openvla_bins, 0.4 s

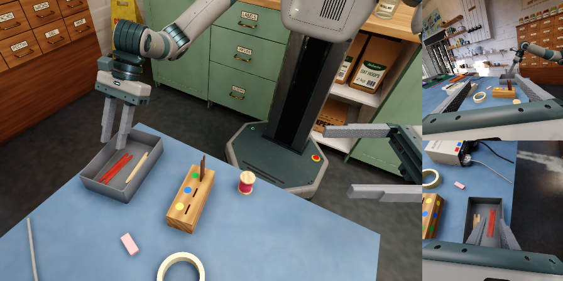R -254 1 661, -28 92 28, -89 -35 29, 39. L 231 31 450, -100 0 4, 3 -70 72, 128. Camera 587, 5 -70 -72

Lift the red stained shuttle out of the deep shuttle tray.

123 156 149 128 128 128 68 128 128 128 128 128 128 255
